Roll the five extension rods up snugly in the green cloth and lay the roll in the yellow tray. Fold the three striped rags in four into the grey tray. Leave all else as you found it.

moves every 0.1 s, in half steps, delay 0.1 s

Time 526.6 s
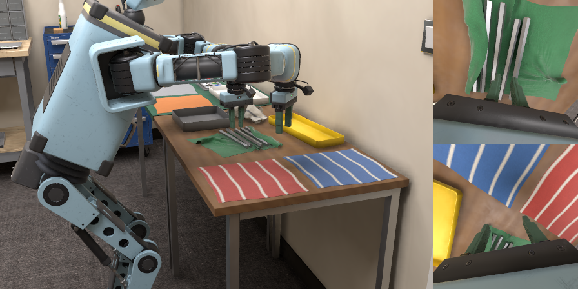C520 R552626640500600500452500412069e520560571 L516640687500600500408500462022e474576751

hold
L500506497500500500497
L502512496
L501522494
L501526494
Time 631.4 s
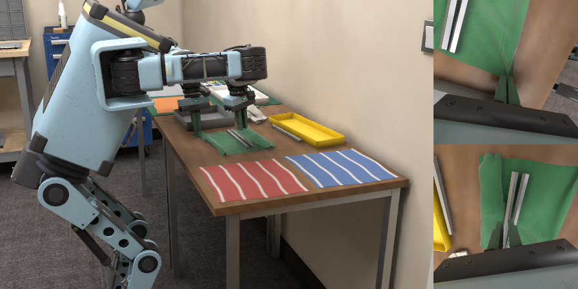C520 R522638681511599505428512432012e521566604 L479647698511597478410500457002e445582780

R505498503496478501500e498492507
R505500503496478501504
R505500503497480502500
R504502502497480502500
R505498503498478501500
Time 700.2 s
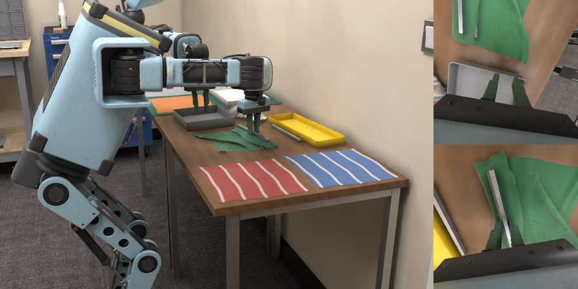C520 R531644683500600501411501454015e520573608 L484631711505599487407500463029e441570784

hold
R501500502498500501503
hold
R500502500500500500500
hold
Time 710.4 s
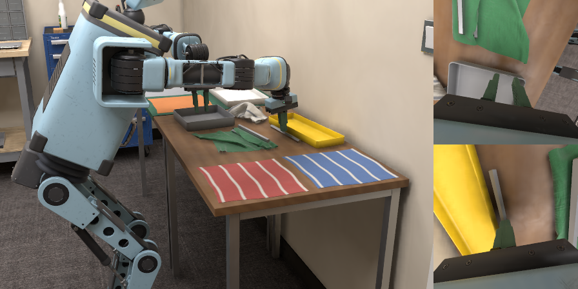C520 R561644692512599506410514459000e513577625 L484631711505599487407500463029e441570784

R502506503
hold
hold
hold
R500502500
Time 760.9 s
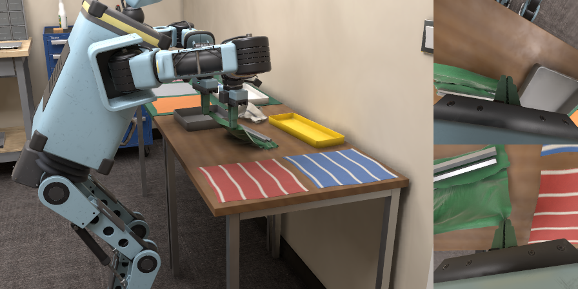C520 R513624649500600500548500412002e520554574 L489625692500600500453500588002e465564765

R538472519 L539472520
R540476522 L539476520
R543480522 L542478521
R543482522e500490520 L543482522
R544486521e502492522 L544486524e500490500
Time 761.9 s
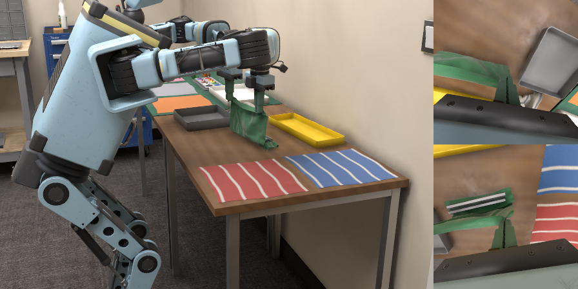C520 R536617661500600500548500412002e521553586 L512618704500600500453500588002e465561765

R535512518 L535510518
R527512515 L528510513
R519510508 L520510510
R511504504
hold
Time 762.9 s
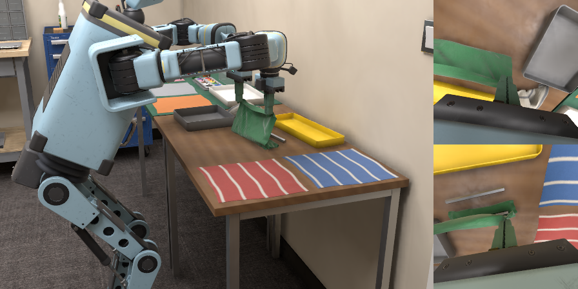C520 R543620665500600500548500412002e521556591 L519621708500600501453500588002e466563764

hold
hold
hold
hold
hold
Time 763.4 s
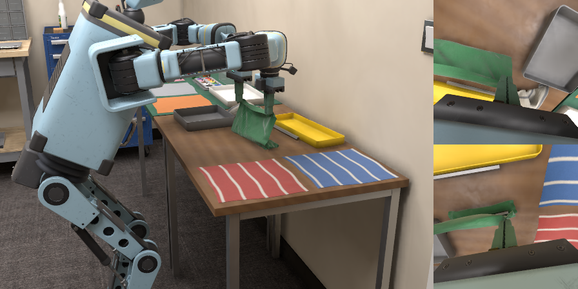C520 R543620665500600500548500412002e521556591 L519621707500600501453500588002e466563764

hold
hold
hold
R496502498 L496502498
R491504495 L491504495
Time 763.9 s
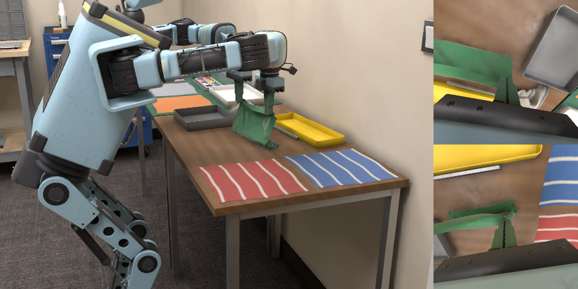C520 R542620665500600500548500412002e521556591 L519621707500600501453500588002e466563764

R484506492 L484506492497498500500
R480508490 L481508492
R476508489498500501500 L477508490
R475508487 L475506487
R473506485 L475506487
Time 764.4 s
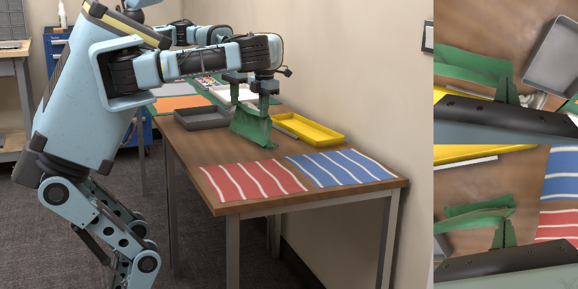C520 R537622662500600500548500412002e521556587 L513623705500600499452501588002e465564765

R473504485e498492481 L475506487
R473504485 L475504487
R473504485 L475502487
R476502489 L475502487
R479500489 L476502489
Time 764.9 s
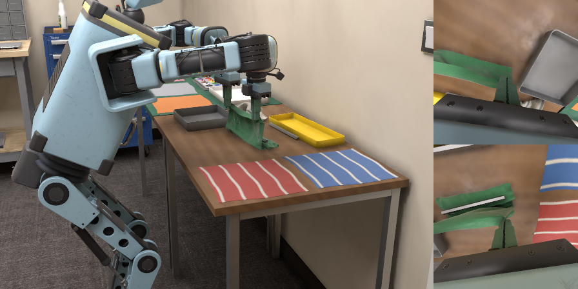C520 R530623658500600500548500412002e521555583 L506624701500600499452501588002e464565766

R483500491 L483502491
R487500493 L488502494e500492500
hold
hold
hold
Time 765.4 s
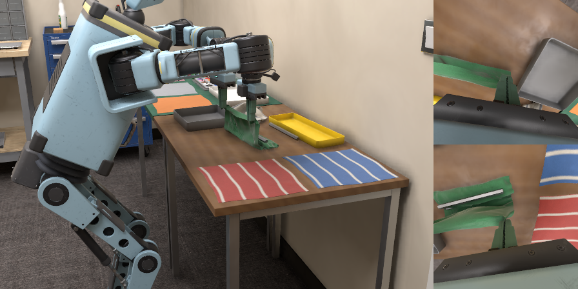C520 R527623657500600500548500412002e521555581 L504624700500600499452501588002e464564766

hold
hold
R492504496 L492502496
R484506492 L484504492
R477510487 L476508486
R470514485 L469514483
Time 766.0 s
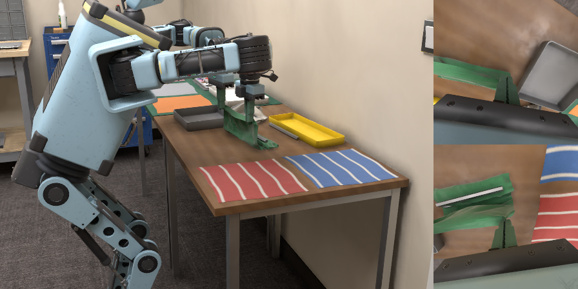C520 R524624655500600500548500412002e521555580 L501625698500600499452501588002e464564766

R465518482e498500481 L465518482501500502500
R464520480e498500484 L462520481
R465522482501498502500e498506481 L464524480
R466526483e499512483 L465530482
R468530485e500512487 L466534483
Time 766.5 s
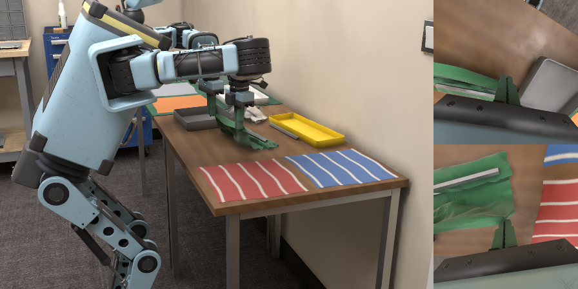C520 R515630650500600500548500412002e520557575 L491631693500600500452500588002e465567765

R468534485 L468536485
R470534485 L469534486
R473536485 L470536485
R473536485 L472538487
R473536488 L475540487
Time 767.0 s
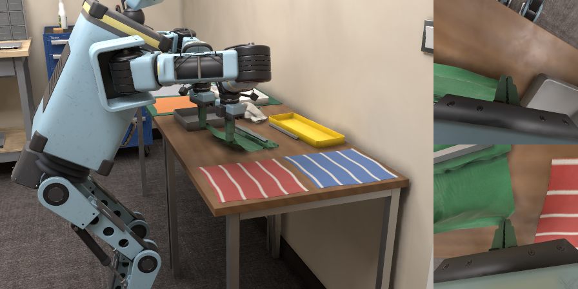C520 R507639646500600500548500412002e520562574 L483641689500600500452500588002e466573763

R476536489 L479538489
R481532492 L484534492
R488526494 L489528496
R492520496 L493522498
hold
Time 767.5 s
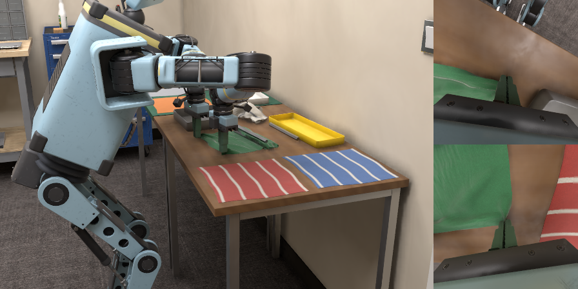C520 R503647644500600500548500412002e521567574 L479649687500600500452500588002e467579762

L499504498
R500500500 L499504498500500500500
hold
hold
hold
L498502501500500500510
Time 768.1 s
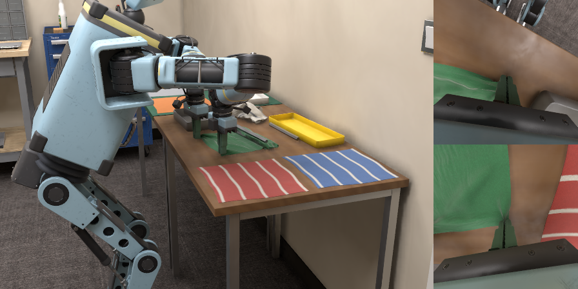C520 R502647644500600500548500412002e521567574 L479649687500600500452500588002e467579762

L498502504500500500507
L498500507500500500511
L496498508
L496500508500500500508
L496500508
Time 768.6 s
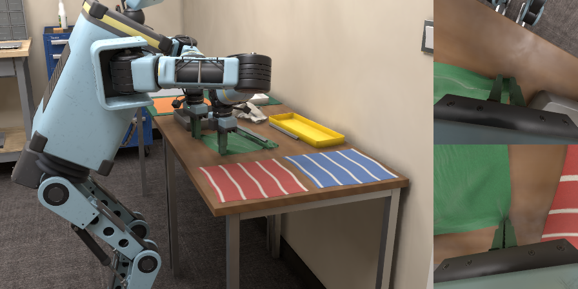C520 R502647644500600500548500412002e521567574 L478649688500600500452500588022e466579763

L496500508500500500508
L496502508
L496502508
hold
hold
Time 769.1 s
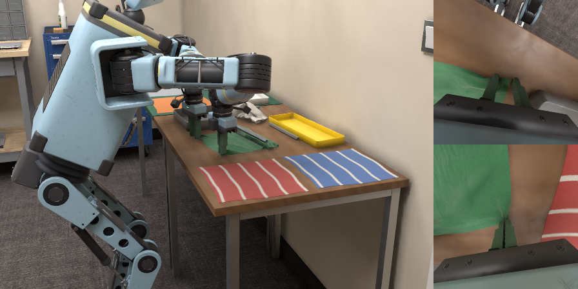C520 R502647644500600500548500412002e521567574 L477650690500600500452500588030e464579765

hold
hold
L500486500
L500472500
L500466500500494500500
L500468500498488501500
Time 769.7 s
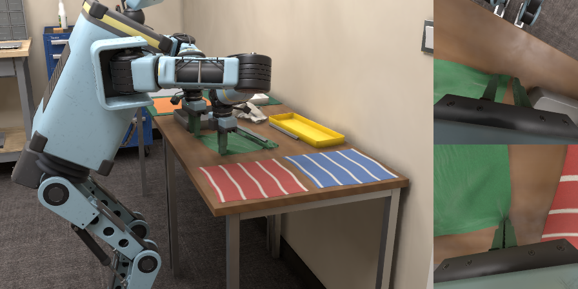C520 R502647644500600500548500412002e521567574 L477645690500600500451500587030e464577765

L504472502498482501500
L510476503500476500500
L512480503501474502500
L515482503500474500500
L519484505500474500500
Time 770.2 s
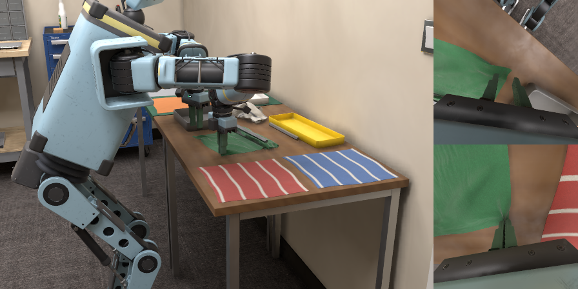C520 R502647644500600500548500412002e521567574 L480638691500600500434500575030e464574766

L523484507500472500500
L523486507500472500500
L523490507500474500500
L526492507500474500500
L526494507500474500497e502490499
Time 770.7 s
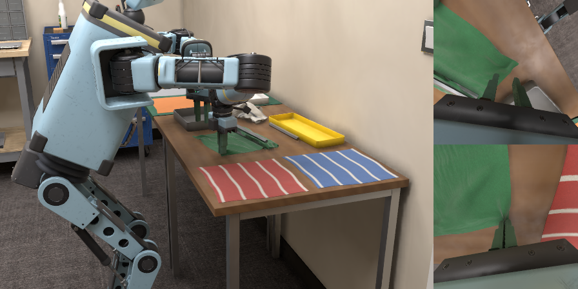C520 R502647644500600500548500412002e521567574 L486635693500600500417500556030e464573766

L523496507500474500500
L523498507500472500500
L523498507500472500500
L521500507500474500500
L521500507500474500500
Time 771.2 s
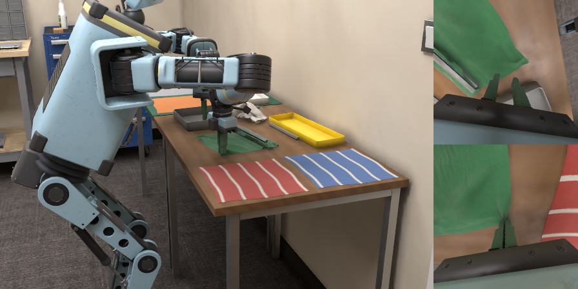C520 R502647644500600500548500412002e521567574 L492635695499600500406500533027e464572766

L521500507500474500500
L521500507500474500500
L521500507500474500500
L521500507500472500500
L521500507499472498500
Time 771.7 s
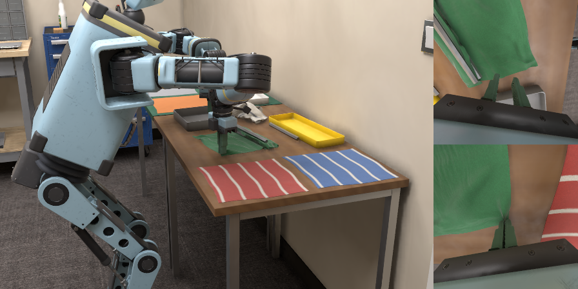C520 R502647644500600500548500412002e521567574 L498635697499600500400499509027e464572766

L522500508499474498500
L520500510500474500500
L520500510500474500500
L522500508500474500500
L523500510500472500500
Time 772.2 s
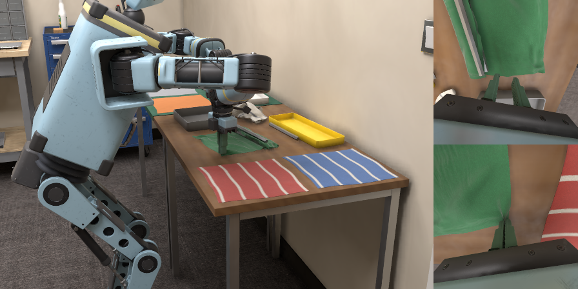C520 R502647644500600500548500412002e521567574 L503635699500600499401500484027e464573766

L523500510500472500500e503492498
L523500510500474500500e503492498
L522500508500474500500
L520500510500476500500
L519500508500478500500
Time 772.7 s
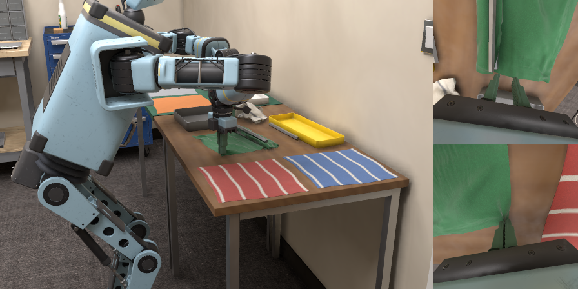C520 R502647644500600500548500412002e521567574 L509635702500600499408499460027e465572765

L515500506502484499500
L511500504502488499500
hold
L501500502
hold
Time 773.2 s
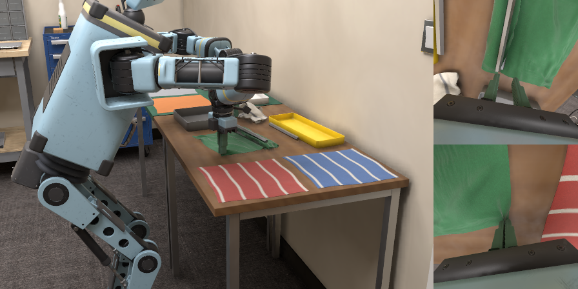C520 R502647644500600500548500412002e521567574 L512635703500600500412500452027e465572764

hold
L513500497500500500497
L531500494500502497492
L549500492502504496500
L562500492502504493495
L571498490504504492500
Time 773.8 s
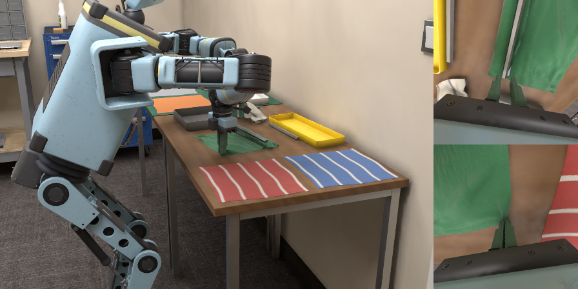C520 R502647644500600500548500412002e521567574 L521635702503600501411503454014e469573759

L577498491504504492495
L578500492504504492500
L578500495504504492500
L576500496504506492500
L577502498504506492492
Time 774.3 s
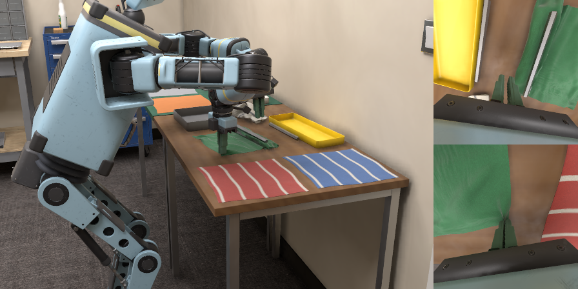C520 R502647644500600500548500412002e521567574 L542635700509599504410510458009e477573747

L578512499502502493500
L577526501
L557538501
L535544503
L517542502
